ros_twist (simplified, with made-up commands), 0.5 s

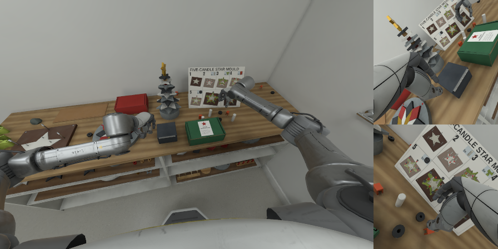R 789 -345 113, 0 0 -100, 97 23 0, 55, tips 13 15 134, 25 86 136, 7 87 136, -11 87 132. L 552 129 176, 13 -6 -99, -89 43 -14, 5, tips 16 -36 134, 17 -66 136, 7 -47 81, -11 -43 71. Base. Head -6 50. Camera 133 -9 697, 64 -7 -77, -11 -99 0

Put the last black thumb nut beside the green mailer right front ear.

right_twist: {linear: {x: 0.002, y: 0.002, z: -0.124}, angular: {x: 0.00, y: 0.00, z: 0.00}}
right_gripper: {position: 0.052}
right_thumb: {thumb_x: 0.000, thumb_y: 0.004, thumb_z: 0.000}
right_index: {index_x: 0.000, index_y: -0.004, index_z: 0.000}
right_middle: {middle_x: 0.000, middle_y: -0.004, middle_z: 0.000}
right_ring: {ring_x: 0.000, ring_y: -0.004, ring_z: 0.000}
left_twist: {linear: {x: 0.000, y: 0.000, z: 0.000}, angular: {x: 0.00, y: 0.00, z: 0.00}}
left_gripper: {position: 0.004}
left_thumb: {thumb_x: 0.000, thumb_y: 0.000, thumb_z: 0.000}
left_index: {index_x: 0.000, index_y: 0.000, index_z: 0.000}
left_middle: {middle_x: 0.000, middle_y: 0.000, middle_z: 0.000}
left_ring: {ring_x: 0.000, ring_y: 0.000, ring_z: 0.000}
cmd_vel: {linear: {x: 0.000, y: 0.000}, angular: {z: 0.000}}
head: {pan: 0.00, tilt: 0.00}
